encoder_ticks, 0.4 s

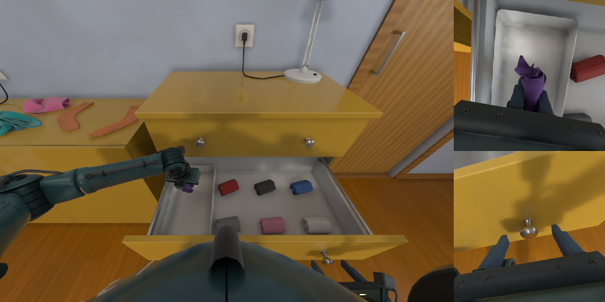R joints -46 78 -42 135 -59 -61 114, 205 -304 76, 77 0 -64, 1 -100 1, 79. L joints 61 41 -83 107 50 -78 62, 466 152 115, 29 0 -96, -10 -99 -3, 17. Torso joints 257. Base. Head 0 43. Camera 112 0 628, 73 0 -68, 0 -100 0
1526,2931,1572,3581,1382,1359,3346,79,2738,2510,1107,3262,2615,1156,2752,17,257,0,0,2048,2047,2538

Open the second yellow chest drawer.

1525,2931,1571,3581,1380,1358,3347,79,2679,2483,1097,3187,2537,1226,2793,14,257,0,0,2048,2048,2538
